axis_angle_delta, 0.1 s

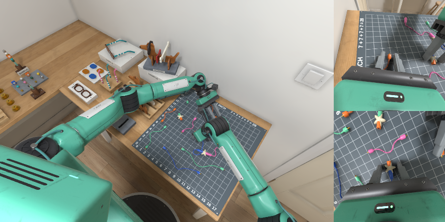R 578 23 818, 11 38 -92, 96 -27 0, 46. L 725 7 819, -21 -79 -57, -97 26 0, 26. Base. Camera 183 -135 1637, 41 37 -83, 63 -77 -3

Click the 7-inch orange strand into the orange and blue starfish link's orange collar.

right position: 0.0 0.0 0.0; rotation: -0.02 0.13 -0.99 0.5; gripper: 0.5
left position: 0.0 0.0 0.0; gripper: 0.0
base: 0.0 0.0 0.0
